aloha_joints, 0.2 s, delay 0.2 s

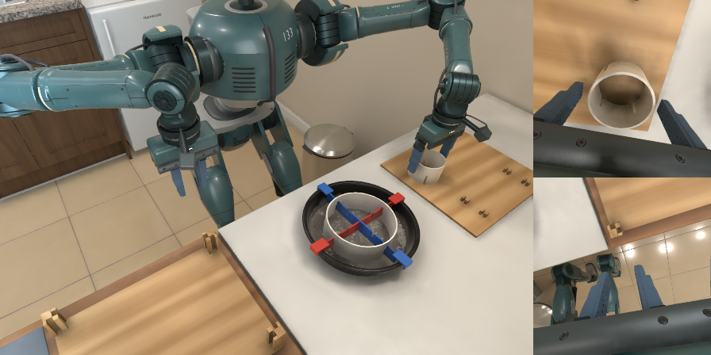R joints 136 70 -117 125 -69 95 -128, 339 -289 167, 0 1 -100, 0 -100 -1, 34. L joints 114 57 -120 105 -80 79 -137, 446 292 56, -1 1 -100, -2 -100 -1, 101. Torso joints 263. Base. Camera 827 -412 663, -61 36 -70, 50 86 1
[1.986, 0.995, -2.087, 1.836, -1.394, 1.370, -2.393, 0.92, 2.372, 1.226, -2.043, 2.184, -1.196, 1.658, -2.227, 0.31, 0.263, 0.000, 0.000, 0.000]

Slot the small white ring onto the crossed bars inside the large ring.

[1.971, 0.995, -2.090, 1.837, -1.407, 1.355, -2.390, 0.92, 2.372, 1.226, -2.043, 2.184, -1.196, 1.658, -2.228, 0.31, 0.263, 0.000, 0.000, 0.000]
